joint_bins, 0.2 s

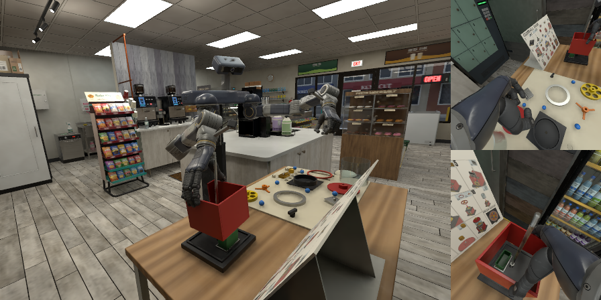R joints 69 69 -53 69 28 -82 70, 533 -623 1064, 33 7 -94, 16 -99 -2, 96, tips 15 -21 118, 21 115 118, 4 113 121, -13 112 118, -28 111 97. L joints 10 94 -72 43 105 -71 0, 626 -42 1160, -29 -30 -91, -76 65 3, 13, tips 17 -27 106, 18 -67 107, 6 -44 74, -10 -40 66, -21 -39 60. Torso joints 630. Base. Camera 941 -995 1314, -67 71 -22, 73 68 -4

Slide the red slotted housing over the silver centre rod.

128 128 128 128 128 128 128 255 128 128 128 128 128 128 128 128 128 128 128 128 128 128 128 128 128 128 128 128 128 128 35 128 128 128 128 128 128 128 128 128 128 128 128 128 128 128 128 128 128 128
